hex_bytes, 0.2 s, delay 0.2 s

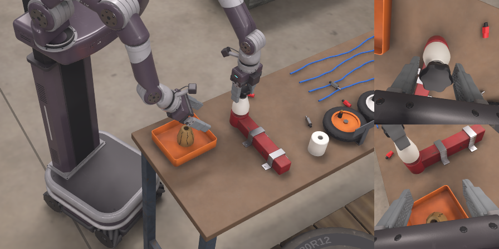R 105 1320 1200, 73 66 18, 24 1 -97, 86. L 245 1323 1311, -1 100 0, 77 1 64, 58. Base. Camera 1461, 3 75 66, 100 -5 0

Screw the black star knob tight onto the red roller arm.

80080080080080080016E8028058018077FC2B0621800800800
